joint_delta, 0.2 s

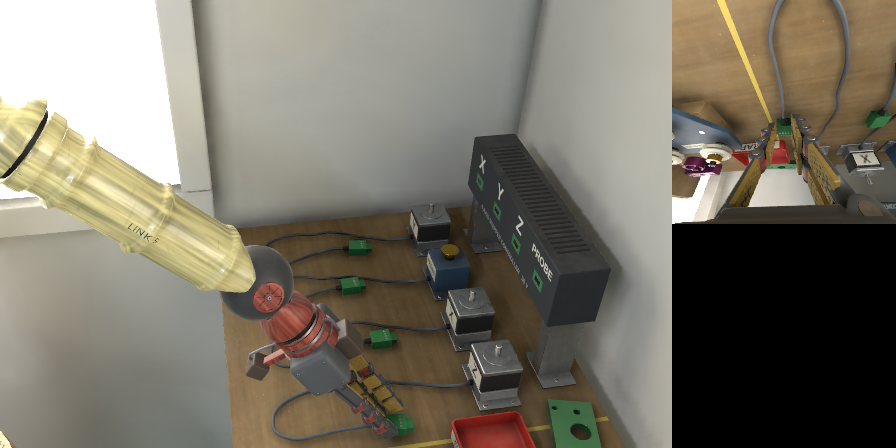R joints -10 -1 34 101 -21 13 27, 655 91 37, 54 1 -84, -4 100 -1, 23. Torso joints 76. Camera 580 -515 812, 1 79 -61, 100 -1 1

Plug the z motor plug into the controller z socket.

R482493469495529544479491
